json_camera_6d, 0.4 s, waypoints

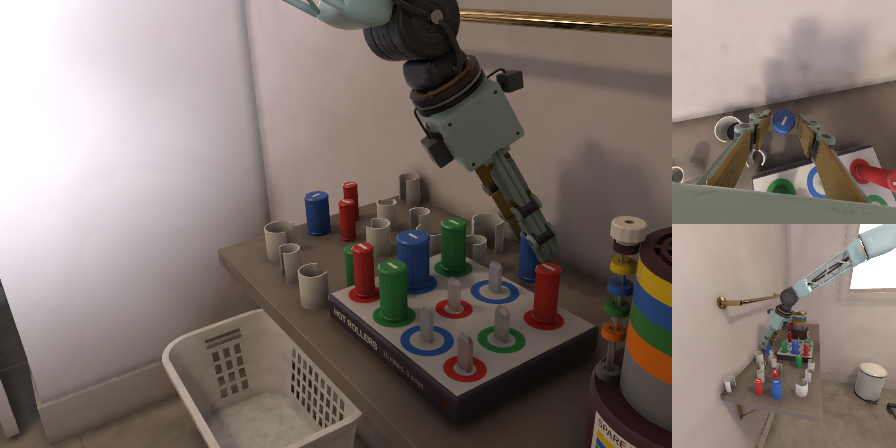R 271 12 833, 55 72 43, 19 39 -90, 54. Camera 439, -7 -91 -41
{"arm": {"position": [0.271, 0.012, 0.833], "rotation": [0.813, -0.576, -0.080, 0.188, 0.391, -0.901], "gripper": 0.054}}

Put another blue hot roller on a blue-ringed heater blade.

{"arm": {"position": [0.270, 0.013, 0.833], "rotation": [0.814, -0.575, -0.080, 0.188, 0.390, -0.901], "gripper": 0.014}}
